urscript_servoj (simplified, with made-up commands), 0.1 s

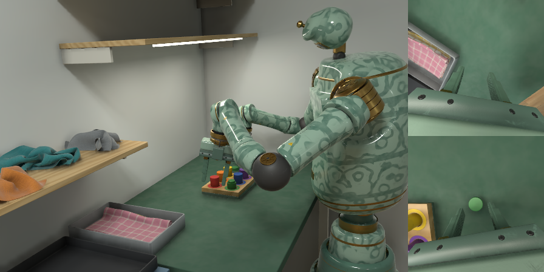R joints 12 44 -5 119 82 -121 73, 430 -365 49, 26 -3 -97, -14 -99 -1, 51. L joints 65 36 -57 117 110 -136 26, 470 164 151, 21 0 -98, -98 0 -21, 51. Torso joints 311. Base. Camera 331 1336 579, 13 -96 -24, -99 -12 -5
right: servoj([0.2164, 0.7709, -0.0950, 2.0792, 1.4275, -2.1087, 1.2715])
right: rq_move(137)
left: servoj([1.1351, 0.6330, -0.9875, 2.0342, 1.9216, -2.3773, 0.4538])
left: rq_move(138)
set_torso([0.311])
set_base([0.000, 0.000, 0.0000])

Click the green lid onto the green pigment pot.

right: servoj([0.2043, 0.7390, -0.1056, 2.0436, 1.3568, -2.0576, 1.2174])
